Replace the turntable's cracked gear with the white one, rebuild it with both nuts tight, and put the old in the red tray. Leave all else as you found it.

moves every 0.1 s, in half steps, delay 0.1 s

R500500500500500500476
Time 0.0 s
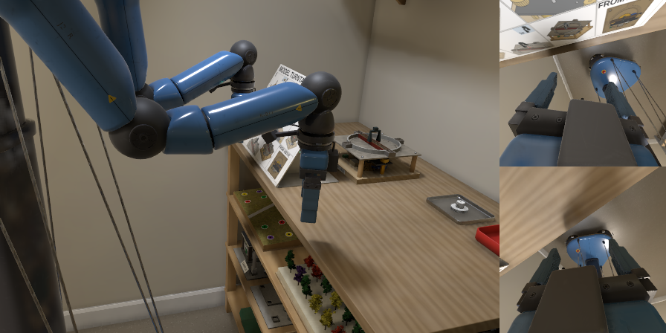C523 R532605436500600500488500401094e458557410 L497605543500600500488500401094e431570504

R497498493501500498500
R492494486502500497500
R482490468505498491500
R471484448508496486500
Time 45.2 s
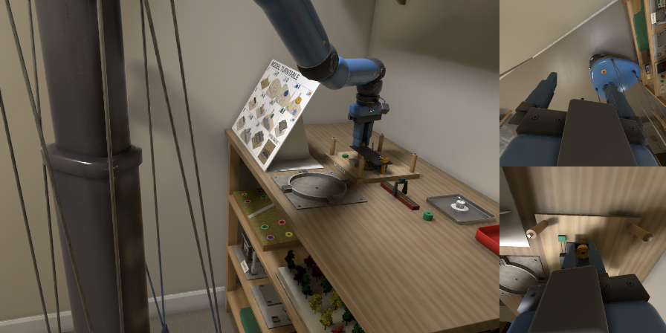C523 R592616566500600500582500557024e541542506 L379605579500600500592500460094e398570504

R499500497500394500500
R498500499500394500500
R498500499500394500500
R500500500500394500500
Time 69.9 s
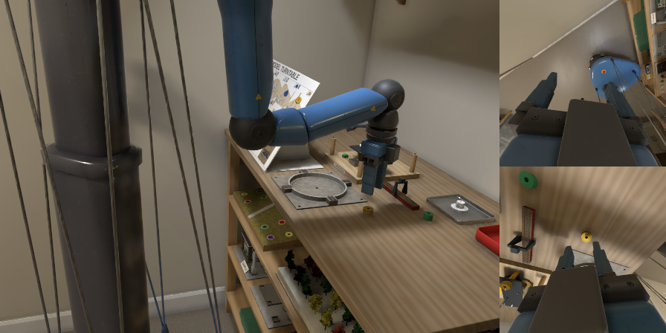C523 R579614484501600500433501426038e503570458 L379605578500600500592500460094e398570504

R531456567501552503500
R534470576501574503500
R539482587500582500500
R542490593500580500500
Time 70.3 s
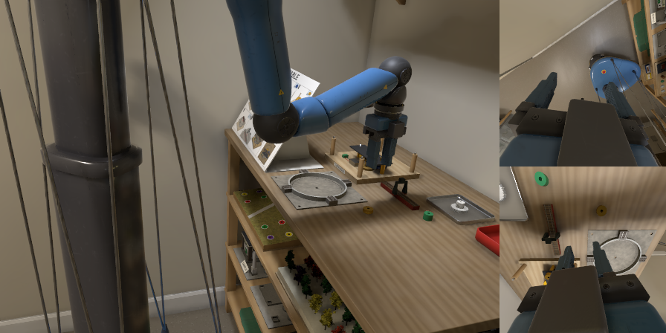C523 R586605499500600500408500462038e515568464 L379605579500600500592500460094e398570504

R542494598501578498500
R542498598501574498500
R538500589501568498500
R536502578501562498500
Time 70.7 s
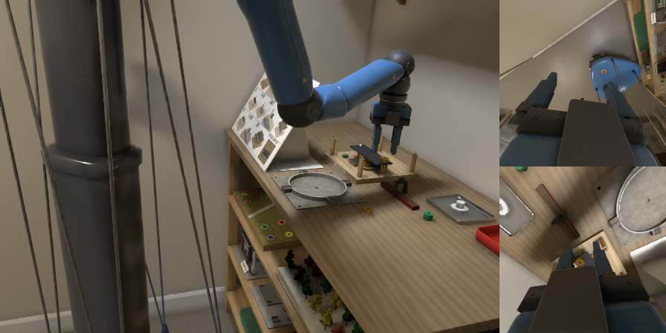C523 R595604521500600500402500518038e529563476 L379605579500600500592500460094e398570504

R528506560503550499500
R520508543503538499500
R512512526500520500500
R505514510500506500500
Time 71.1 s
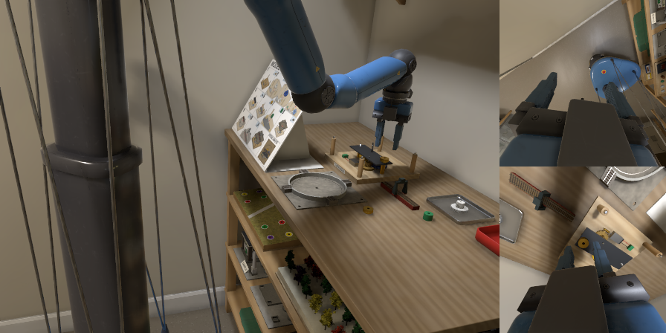C523 R601606533500600500414500550038e537556485 L379605579500600500592500460094e398570504

hold
hold
hold
hold
R500512500
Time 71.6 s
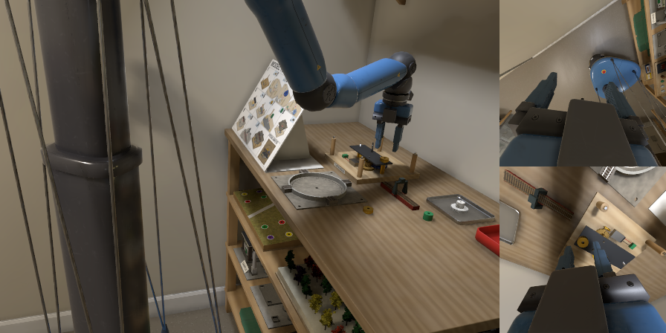C523 R601607534500600500414500551038e538556486 L379605579500600500592500460094e398570504

R499524497
R499532497
R501536498
R500530500
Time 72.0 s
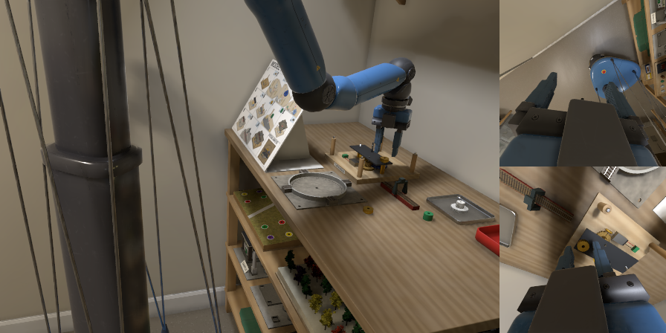C523 R601612533500600500414500551038e537556485 L379605579500600500592500460094e398570504

R500518500
hold
hold
R500498500500500500462
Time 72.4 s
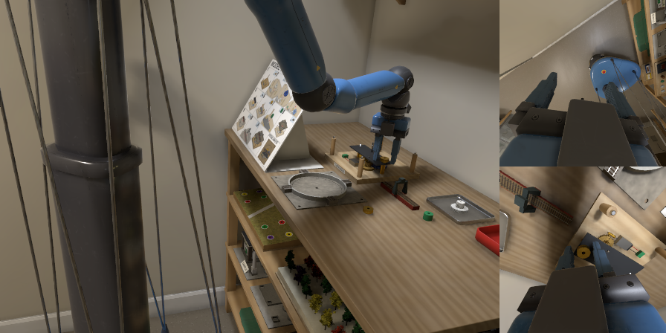C523 R601616533500600500414500551038e537556485 L379605579500600500592500460094e398570504

R500500500
hold
hold
hold
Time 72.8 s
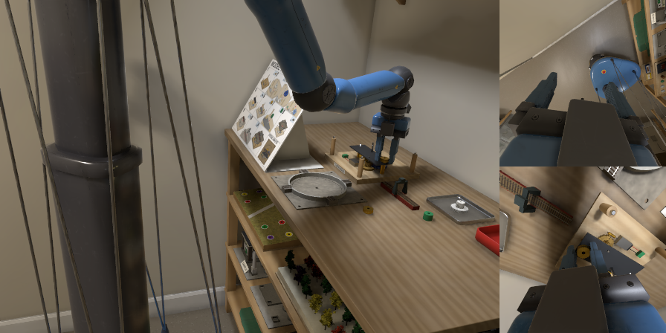C523 R601616534500600500414500551024e537556485 L379605579500600500592500460094e398570504

hold
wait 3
R501500498500456500500
R501500498500418500500
R500500500500440500500
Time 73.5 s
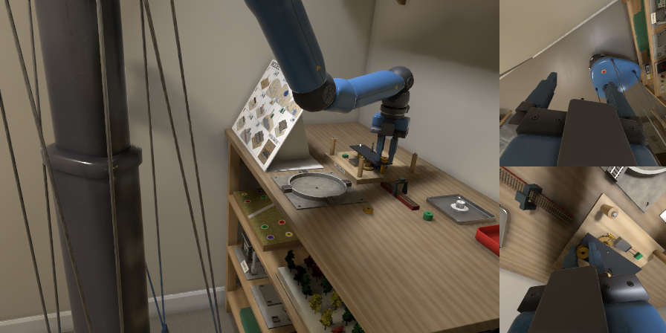C523 R601616534500600500408500539023e537556485 L379605579500600500592500460094e398570504

hold
hold
hold
R500500500500454500500
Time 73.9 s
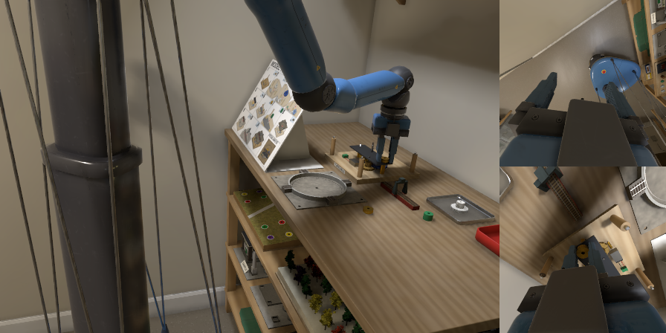C523 R601616534500600500401500514023e537556485 L379605579500600500592500460094e398570504

R500500500500410500500
R500500500500396500500
R498500499500394500500
R498500499500394500500
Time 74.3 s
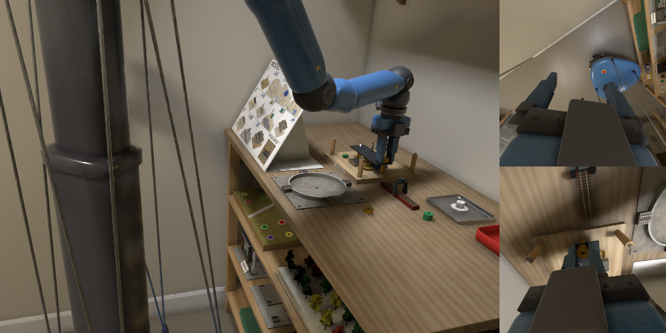C523 R601616534500600500404500471023e537556485 L379605579500600500592500460094e398570504

R498500499500394500500
R498500499500394500500
R498500499500394500500
R498500499500394500500
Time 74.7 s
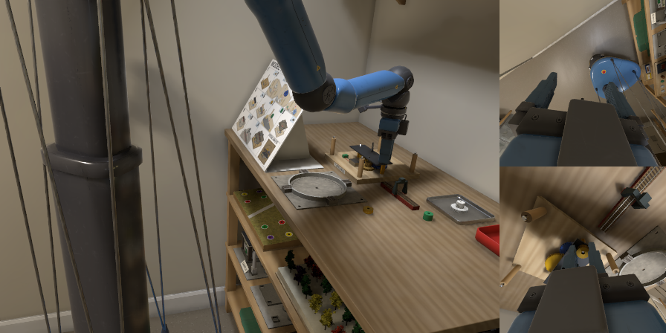C523 R601616534500600500464500407023e537556485 L380605579500600500592500460094e398570504

R498500499499394502500
R498498496499394502500
R498498496500394500500
R499498497500394500500
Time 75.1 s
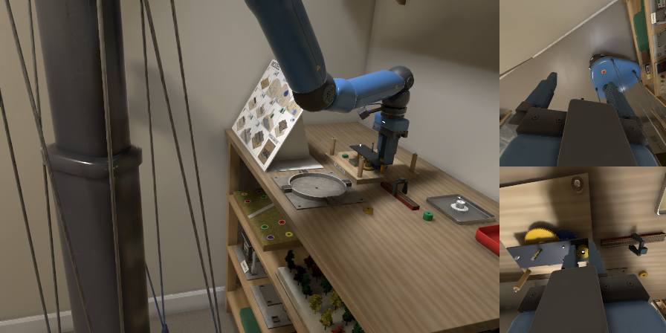C523 R601616534500600500543500410023e537556485 L379605579500600500592500460094e398570504

R499498497499394502500
R499498497499394502500
R499498497500394500500
R499498497500394500500
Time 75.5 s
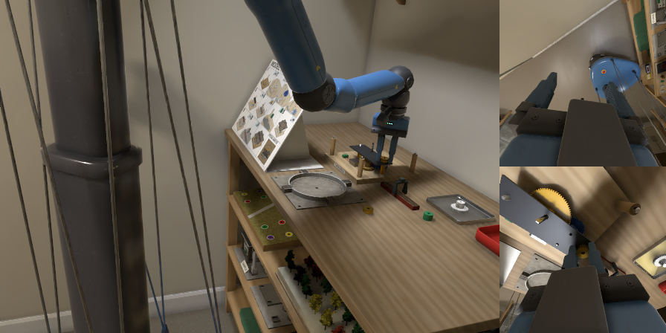C523 R601616534500600500595500469023e537556485 L379605579500600500592500460094e398570504

R499498497500394500500
R499498497500394500500
R500498496500394500500
R502498497500396500500
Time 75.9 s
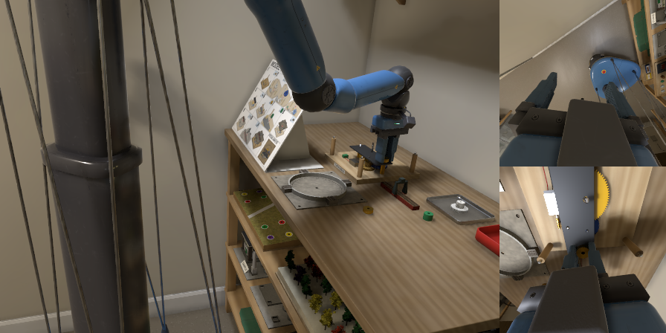C523 R601616534500600500588500547023e537556485 L379605579500600500592500460094e398570504

R502498497498394499500
R502498497498394499500
R501498498500394500500
R501498498500394500500
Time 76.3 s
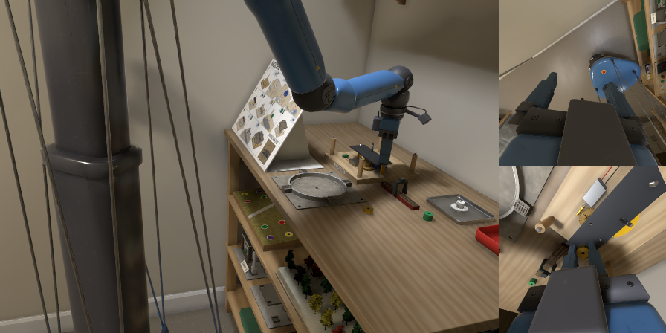C523 R601616534500600500527500596023e537556485 L379605579500600500592500460094e398570504

R501498498500402500510
R501498498500438500500
hold
hold
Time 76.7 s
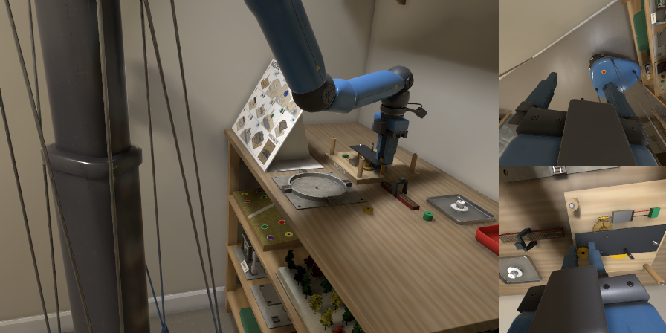C523 R601616534500600500462500592023e537556485 L379605579500600500592500460094e398570504

hold
hold
R500500500500508500500
R500500500500546500500
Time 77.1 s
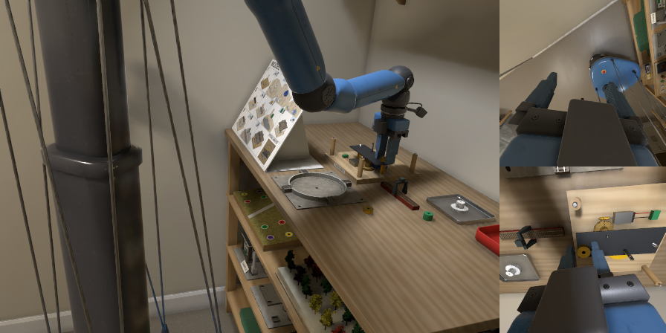C523 R601616533500600500461500592033e537556485 L379605578500600500592500460094e398570504

R500500500500586500500
R500500500500604500500
R500500500500608500500
R500498500500608500500
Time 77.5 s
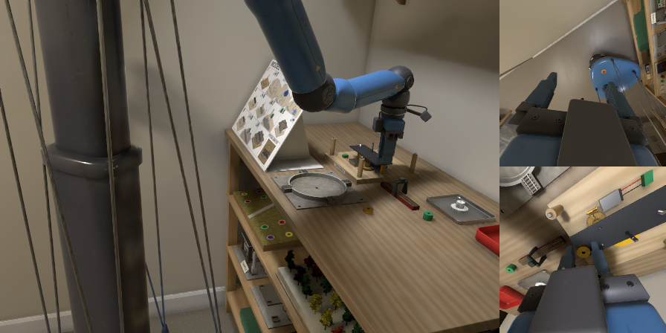C523 R601616533500600500514500599033e537556485 L379605579500600500592500460094e398570504

R500498500500608500500
R500500500500608500500
R500500500500608500500
R500500500500608500500
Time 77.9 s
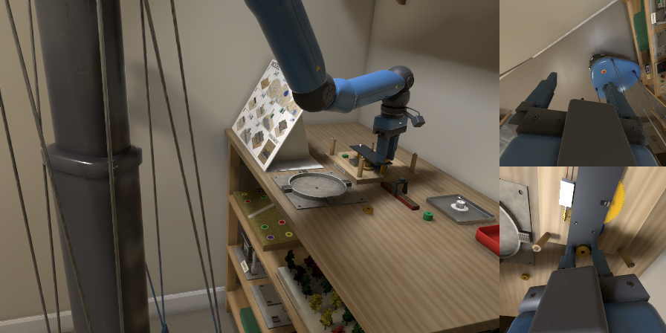C523 R601616533500600500582500557033e537556485 L379605579500600500592500460094e398570504

R498500499500608500500
R498500499500608500500
R500498500500608500500
R500498500500608500500
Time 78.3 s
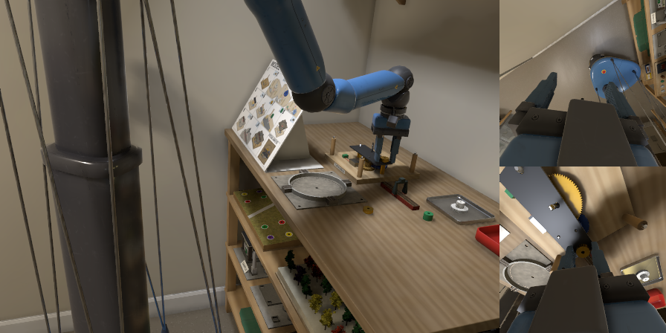C523 R601616533500600500598500478033e537556485 L379605579500600500592500460094e398570504

R500500500500608500500
R500500500500608500500
R500498500500608500500
R500500500500608500500
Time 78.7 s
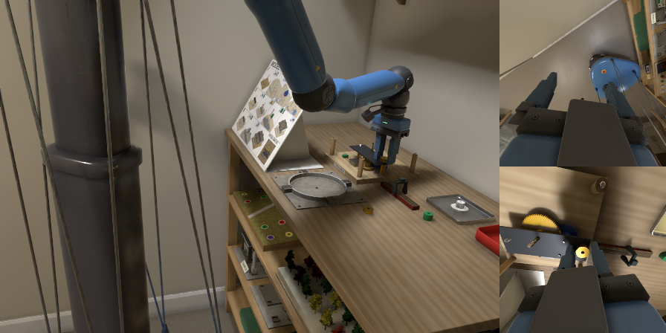C523 R601616533500600500550500413033e537556485 L379605579500600500592500460094e398570504

R500500500500608500500
R500500500500608500500
R500498500500608500500
R500498500500608500500
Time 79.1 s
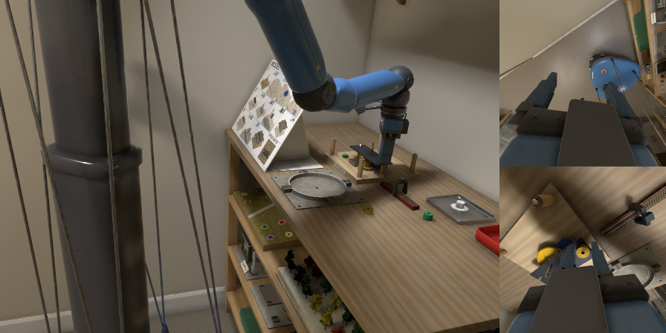C523 R601616534500600500470500405033e537556486 L379605579500600500592500460094e398570504

R500500500501608498500
R499500497501608498500
R498500499500608500500
R500500500500608500500
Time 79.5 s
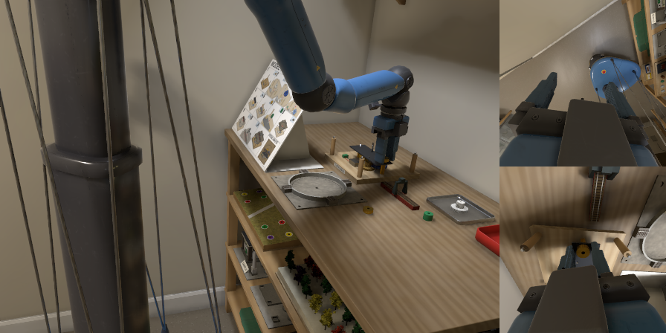C523 R601616533500600500410500457033e537556485 L379605579500600500592500460094e398570504

R500500500500608500500
R500498500500608500500
R500498500500600500467
R500500500501564498500
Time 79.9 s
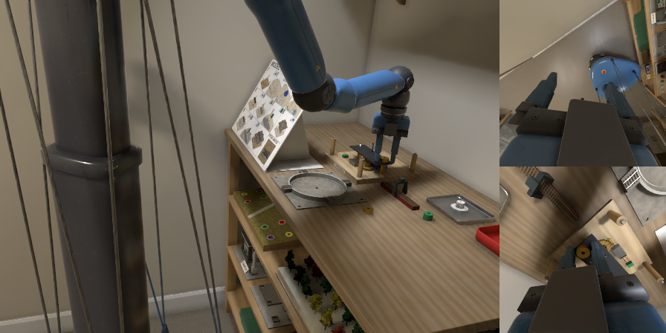C523 R601616533500600500407500537033e537556485 L379605579500600500592500460094e398570504

R500500500500524500500
R500500500500506500500
hold
hold
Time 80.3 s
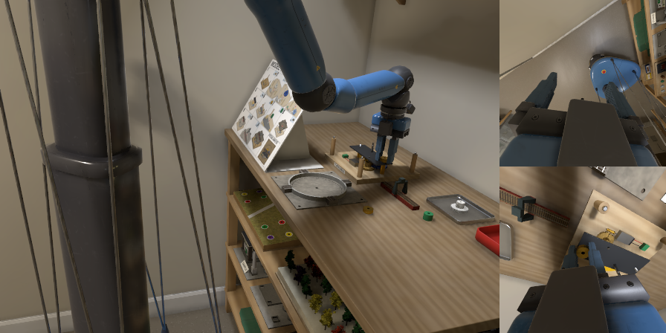C523 R601616533500600500422500563023e537556485 L379605579500600500592500460094e398570504

hold
hold
R500498500500454500500
R500498500500408500500
R500498500500392500500
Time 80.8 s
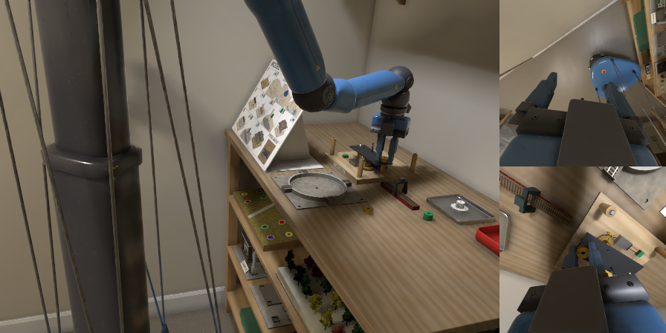C523 R601616533500600500409500542023e537556485 L379605579500600500592500460094e398570504

R500498500500392500500
R500498500500392500500
R500498500500390500500
R500498500500390500500
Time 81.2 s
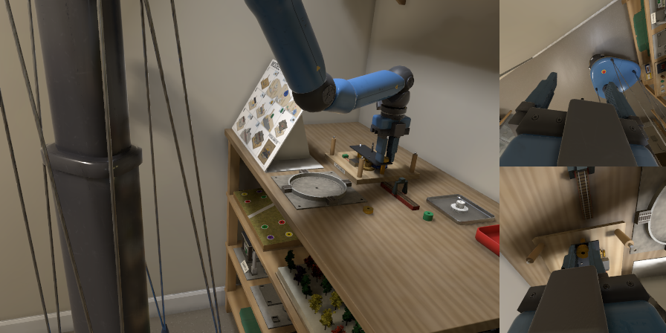C523 R601616533500600500407500462023e537556485 L379605579500600500592500460094e398570504

R500498500500392500500
R500498500500392500500
R498498499500392500500
R498498499500392500500
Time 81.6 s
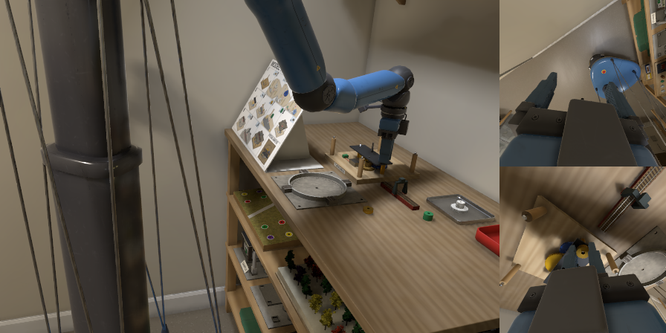C523 R601616534500600500465500406023e537556485 L379605579500600500592500460094e398570504

R498498499500390500500
R498498499500392500500
R498498499500392500500
R498498499500392500500
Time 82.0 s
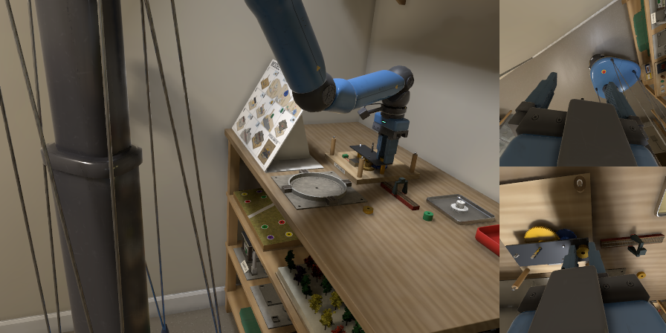C523 R601616534500600500545500411023e537556485 L379605579500600500592500460094e398570504

R499498497500390500500
R499498497500392500500
R499498497500392500500
R499498497500390500500
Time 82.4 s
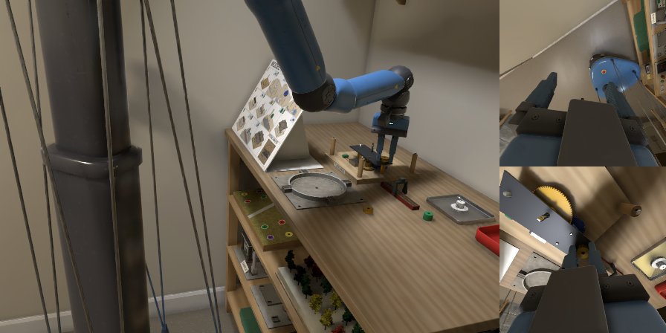C523 R601616534500600500596500473023e537556485 L379605579500600500592500460094e398570504

R499498497500392500500
R499498497500392500500
R499498497500390500500
R499498497498392499500
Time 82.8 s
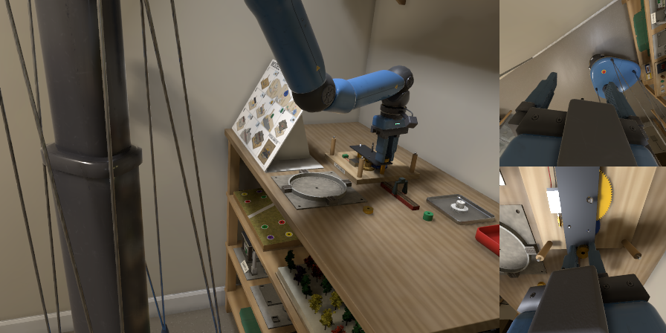C523 R601616534500600500585500553023e537556485 L379605579500600500592500460094e398570504

R501498498498392499500
R501498498500392500500
R501498498500392500500
R501498498500392500500
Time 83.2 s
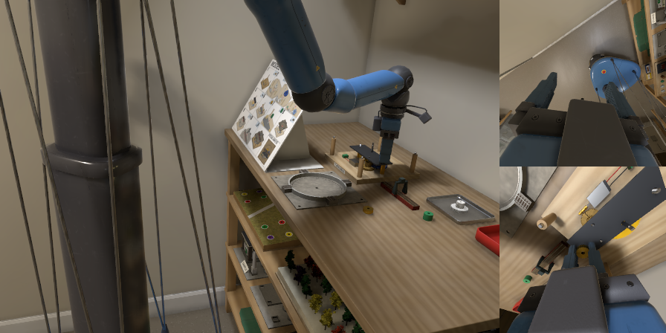C523 R601616534500600500518500598023e537556485 L379605579500600500592500460094e398570504

R501498498500400500510
R501498498500436500500
hold
hold
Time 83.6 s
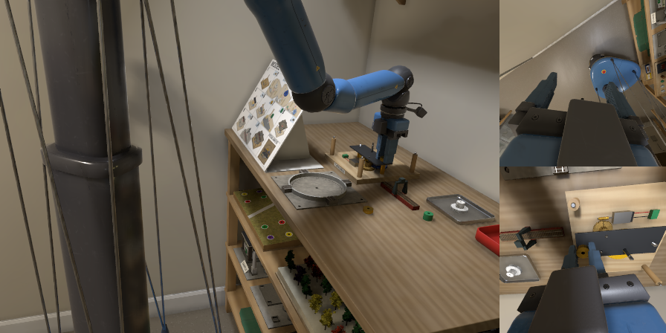C523 R601616533500600500461500592027e537556485 L379605579500600500592500460094e398570504

hold
hold
R500498500500508500500
R500498500500546500500
R500500500500586500500
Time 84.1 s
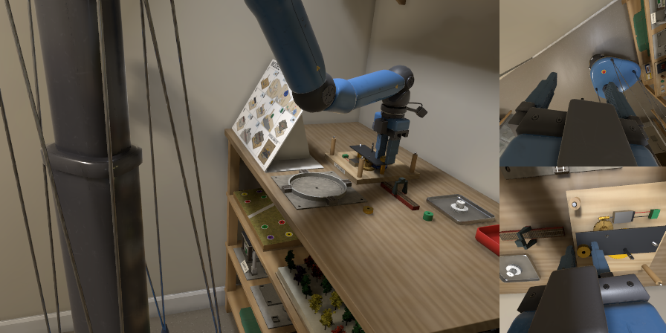C523 R601616533500600500463500593033e537556485 L379605579500600500592500460094e398570504

R500500500500604500500
R500500500500608500500
R498500499500608500500
R498500499500608500500
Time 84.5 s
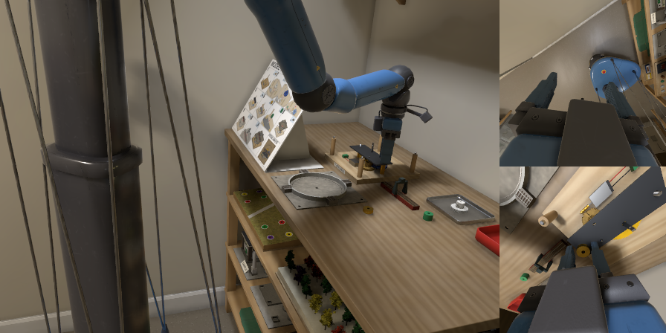C523 R601616533500600500524500597033e537556485 L379605579500600500592500460094e398570504

R500498500500608500500
R500498500500608500500
R500500500500608500500
R500500500500608500500
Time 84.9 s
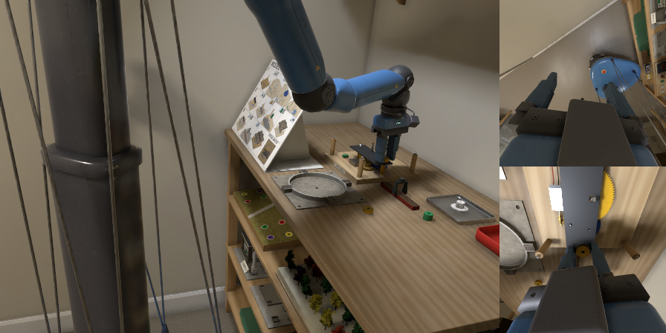C523 R601616533500600500592500539033e537556485 L379605579500600500592500460094e398570504

R500498500500608500500
R500500500500608500500
R500500500500608500500
R500500500500608500500
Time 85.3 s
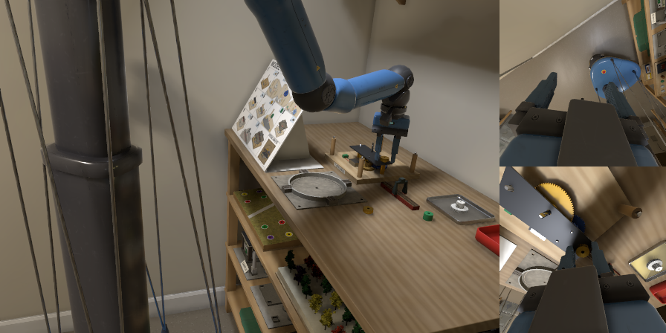C523 R601616533500600500591500459033e537556485 L379605579500600500592500460094e398570504

R500498500500608500500
R498498499500608500500
R498500499502608501500
R500500500502608501500
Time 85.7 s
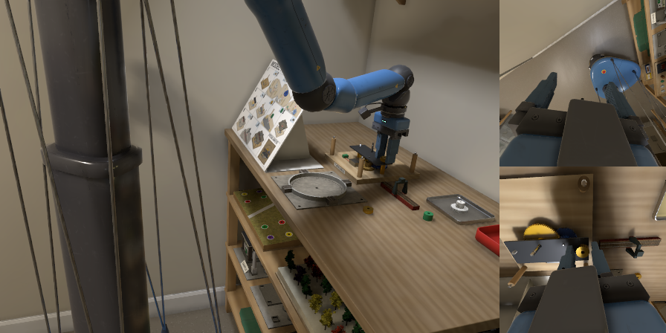C523 R601616533500600500532500405033e537556485 L379605579500600500592500460094e398570504

R500500500500608500500
R500500500500608500500
R500500500500608500500
R500498500500608500500
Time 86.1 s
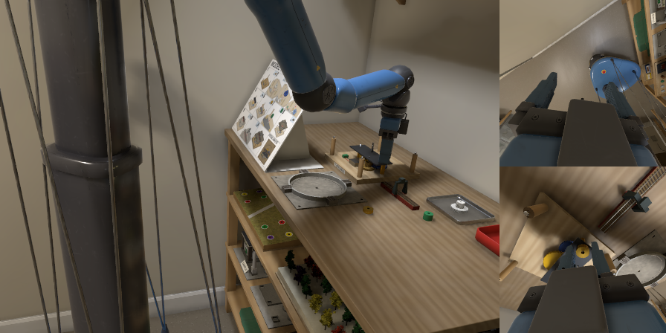C523 R601616533500600500452500412033e537556485 L379605579500600500592500460094e398570504

R500498500500608500500
R500500500500608500500
R500500500500608500500
R500500500500608500500
